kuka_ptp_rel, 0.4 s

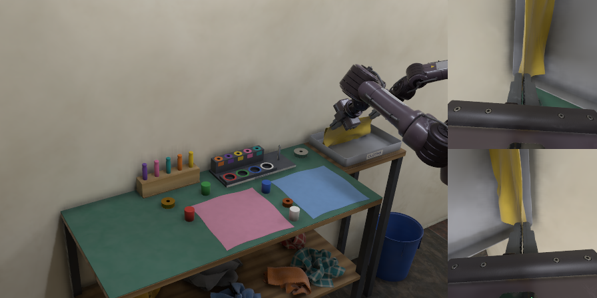R joints 109 29 -124 86 -45 -13 55, 687 -149 110, 62 3 -79, 79 4 62, 3. L joints 109 13 -122 81 -53 -14 71, 677 61 110, 62 2 -79, -79 -3 -62, 2. Torso joints 663. Base. Camera -759 1366 1038, 76 -43 -49, -47 -88 4

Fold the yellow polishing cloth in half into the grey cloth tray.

R: PTP_REL {A1 -0.34, A2 0.75, A3 -0.12, A4 1.84, A5 0.19, A6 -1.44, A7 0.54}
R: GRIP(0.3)
L: PTP_REL {A1 -0.27, A2 0.47, A3 0.02, A4 1.74, A5 -0.13, A6 -1.26, A7 0.93}
L: GRIP(0.0)
